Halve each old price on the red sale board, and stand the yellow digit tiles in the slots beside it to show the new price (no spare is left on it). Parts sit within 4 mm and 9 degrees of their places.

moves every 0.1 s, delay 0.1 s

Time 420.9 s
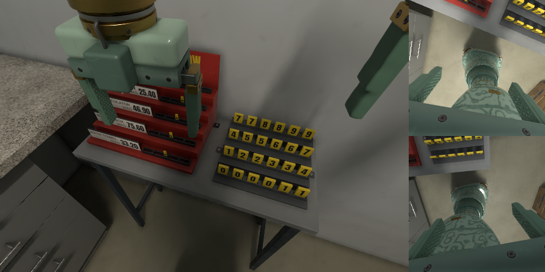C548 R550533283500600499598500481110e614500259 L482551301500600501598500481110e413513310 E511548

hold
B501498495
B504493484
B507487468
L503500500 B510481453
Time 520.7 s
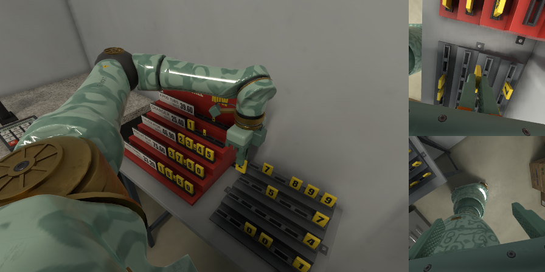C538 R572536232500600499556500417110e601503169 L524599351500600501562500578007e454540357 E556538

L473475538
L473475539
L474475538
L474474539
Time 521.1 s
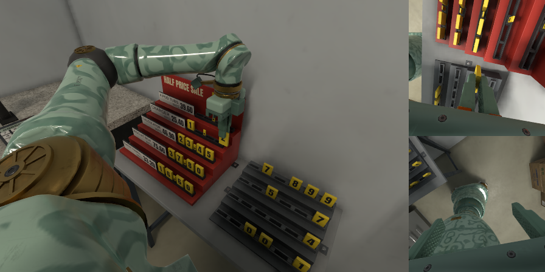C538 R572536232500600499556500417110e601503169 L512589367499600500562500578007e443538354 E556538

L474474538
L473477539
L473482541
L476499536501500500500
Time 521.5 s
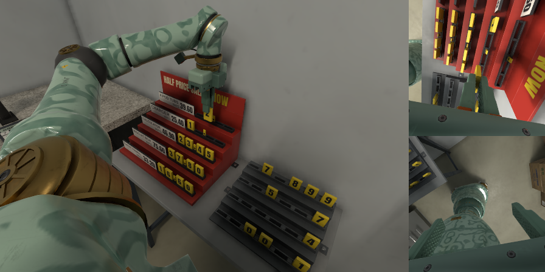C538 R572536232500600499556500417110e601503169 L501579384499600500562501578007e438537352 E556538

L483524526
L490540515
L497543507
L500536502
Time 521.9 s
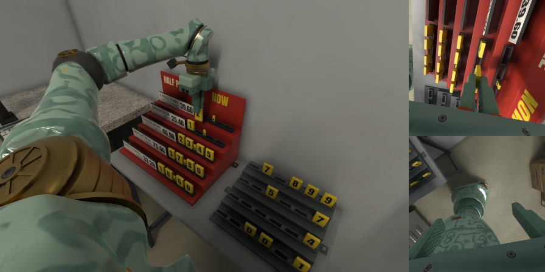C538 R572536232500600499556500417110e601503169 L494589393499600500562501578007e436539351 E556538

L500525499
L500514499
hold
hold
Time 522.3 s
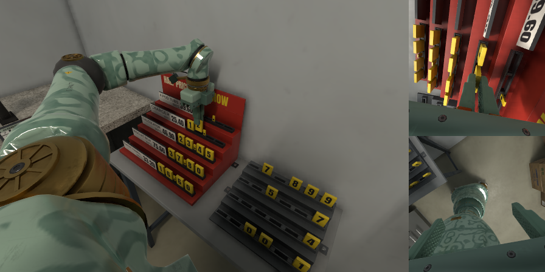C538 R572536232500600499556500417110e601503169 L494599393499600501562500578007e436541351 E556538

hold
L500504500
L499509500
L500510499
L500509499
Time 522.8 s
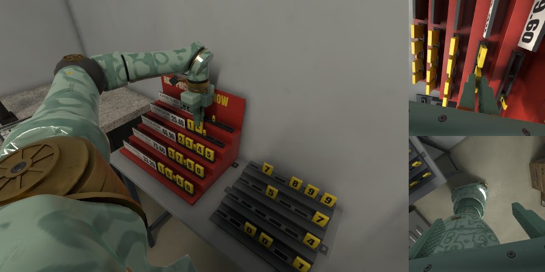C538 R572536232500600499556500417110e601503169 L494601393499600501563500578007e436542351 E556538

hold
L499501500
hold
L500500500
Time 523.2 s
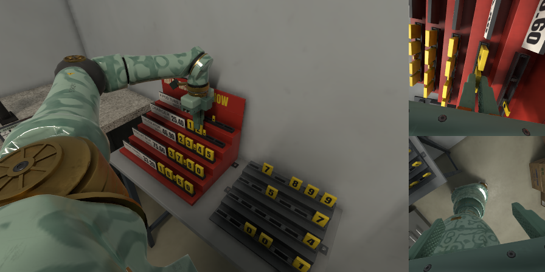C538 R572536232500600499556500417110e601503169 L494603393499600501562500578007e436542351 E556538

L500500500500500501515
hold
hold
hold
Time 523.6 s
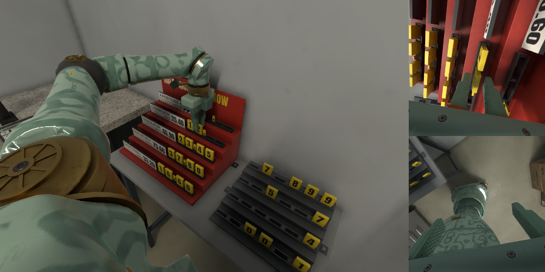C538 R572536232500600499556500417110e601503169 L494603393498600501562501578022e437542352 E556538

L500498499
L500491499
L501481499
L505471496e501492501
L512466492e505490503
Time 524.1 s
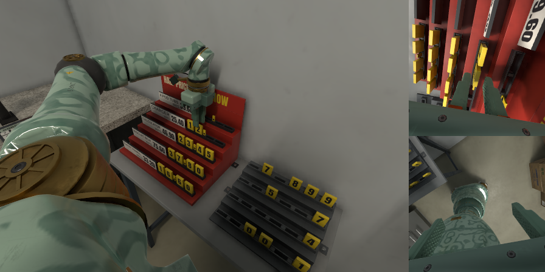C538 R572536232500600499556500417110e601503169 L494598393498600501562501578022e436542351 E556538

L525476483e513492504
L537491476500500500500e520493507
L543500473
L543503473
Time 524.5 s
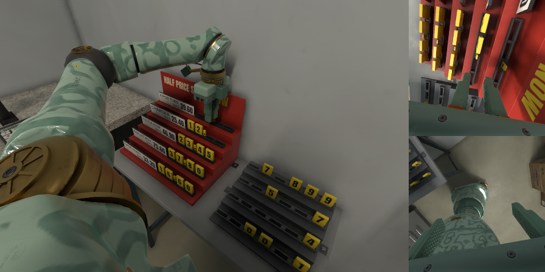C538 R572536232500600499556500417110e601503169 L507591385498600501562500578022e442538353 E556538

L542504472
L543504472
L543504473
L542505473500500499500
